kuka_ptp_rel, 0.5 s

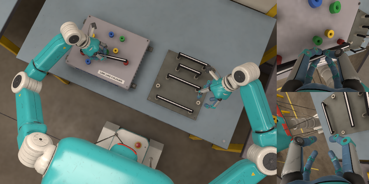R joints 82 55 -61 80 121 -104 118, 456 -218 239, -39 30 -87, 26 -87 -41, 45, tips 0 -29 123, 29 0 123, 0 29 123, -28 0 123. L joints 40 45 -18 94 -99 95 -2, 497 255 103, 6 -49 -87, 78 -52 35, 15, tips 0 10 121, 12 0 123, 0 -19 121, -18 0 124. Torso joints 422. Base. Camera 204 -30 1364, 15 6 -99, 38 -93 1

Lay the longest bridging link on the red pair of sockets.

R: PTP_REL {A1 -0.01, A2 0.05, A3 0.02, A4 0.09, A5 0.02, A6 0.02, A7 0.04}
R: GRIP(44.7)
L: PTP_REL {A1 0.03, A2 0.02, A3 0.03, A4 0.22, A5 0.02, A6 0.02, A7 0.42}
L: GRIP(39.5)
L: SET_thumb({thumb_x 0.0, thumb_y 41.5, thumb_z 20.1})
L: SET_index({index_x 51.2, index_y 0.0, index_z 31.5})
L: SET_middle({middle_x 0.0, middle_y -41.5, middle_z 26.9})
L: SET_ring({ring_x -48.0, ring_y 0.0, ring_z 31.3})
